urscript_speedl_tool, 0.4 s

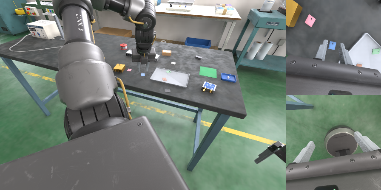R 362 398 103, 0 100 0, 40 0 -92, 110. L 0 383 629, -3 96 27, 100 1 9, 32. Camera 1218, 0 67 74, 100 0 0

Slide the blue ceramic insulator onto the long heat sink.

speedl(in_tool([0.000, 0.000, 0.000, 0.00, 0.00, 0.00]), a=5) # right
rq_move(0) # right
speedl(in_tool([-0.011, 0.000, 0.046, 0.00, 0.00, 0.00]), a=5) # left
rq_move(181) # left
